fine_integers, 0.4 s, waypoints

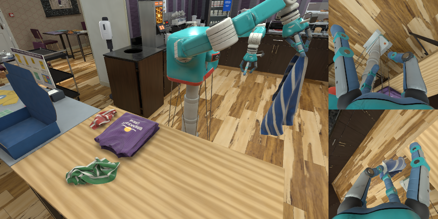R 555 -228 1391, 57 0 -82, -82 2 -57, 0, tips 0 -7 125, 75 0 122, 0 5 127, -75 0 122. L 339 143 1136, 0 0 -100, 100 -2 0, 32, tips 0 23 123, 93 0 112, 0 -23 123, -95 0 110. Base. Camera 449 -1138 1590, -44 71 -55, 86 52 -2
55513,-22765,139070,-18519,18952,-5814,0,0,-747,12528,7516,0,12216,0,479,12733,-7534,0,12203,33855,14299,113600,-22414,-21931,-7,3246,0,2293,12287,9277,0,11159,0,-2293,12317,-9496,0,10972,0,0,0

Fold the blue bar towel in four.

55306,-22740,139175,-18513,18934,-5832,0,0,2053,10411,7584,0,12171,0,-3892,9144,-7583,0,12191,33702,14257,113658,-22480,-21988,48,3264,0,2263,12273,9621,0,10829,0,-2299,12297,-9708,0,10763,7766,0,1
